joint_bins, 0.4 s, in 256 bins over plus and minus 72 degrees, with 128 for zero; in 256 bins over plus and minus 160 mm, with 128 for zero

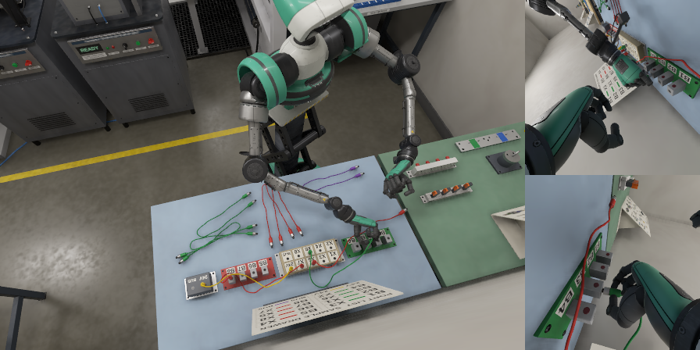R joints 38 35 -61 77 -26 -19 14, 640 -167 915, 82 -34 -46, 42 90 9, 2, tips 14 35 105, 19 57 108, 6 45 62, -10 43 55, -22 42 50. L joints 60 38 -80 85 -12 16 -9, 594 -9 1057, 89 -42 -17, 42 91 1, 15, tips 17 -26 106, 18 -67 107, 6 -43 74, -10 -40 66, -21 -39 60. Torso joints 381. Base. Camera 614 -645 2021, -39 27 -88, 62 78 -3

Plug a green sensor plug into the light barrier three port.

129 128 127 129 129 127 127 0 127 131 125 128 126 126 128 128 128 128 128 128 128 128 128 128 128 128 128 128 128 128 40 128 128 128 128 128 128 128 128 128 128 128 128 128 128 128 128 128 128 128
